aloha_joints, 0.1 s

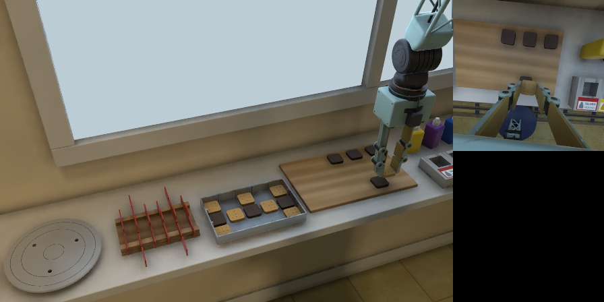R joints 9 35 125 -1 20 -4, 638 -97 81, 0 -1 -100, -6 -100 1, 41. Torso joints 107. Camera -145 655 873, 76 -26 -60, -33 -94 -1
[0.154, 0.605, 2.177, -0.017, 0.354, -0.076, 0.23, 0.107]

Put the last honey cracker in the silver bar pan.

[0.075, 0.597, 2.196, 0.006, 0.345, -0.027, 0.22, 0.107]
